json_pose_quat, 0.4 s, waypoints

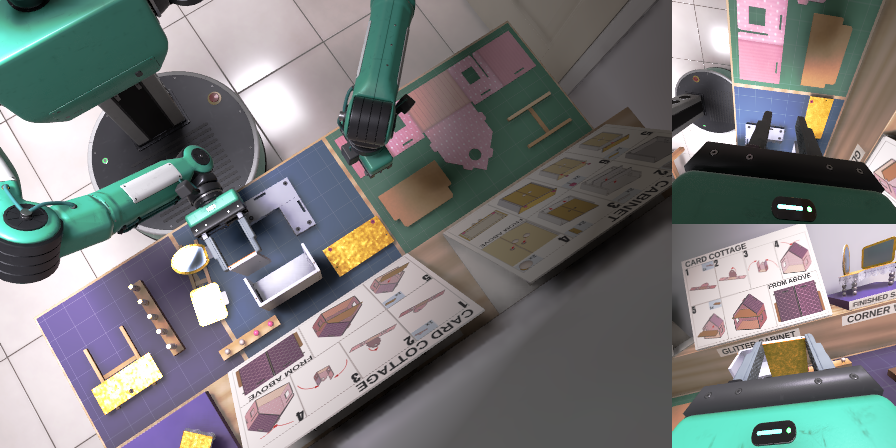R 584 62 187, 100 -2 1, -2 -100 -8, 60. L 551 367 198, 0 0 -100, 100 -3 0, 36. Base. Camera 821 137 1288, -17 10 -98, 53 85 0
{"right": {"position": [0.584, 0.062, 0.187], "rotation": [0.019, -0.702, 0.035, -0.711], "gripper": 0.060}, "left": {"position": [0.551, 0.367, 0.198], "rotation": [0.001, 0.716, 0.698, 0.000], "gripper": 0.036}, "base": [0.000, 0.000, 0.000]}

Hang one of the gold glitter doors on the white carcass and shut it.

{"right": {"position": [0.592, 0.083, 0.170], "rotation": [-0.006, -0.680, 0.009, -0.733], "gripper": 0.050}, "left": {"position": [0.551, 0.366, 0.198]}}
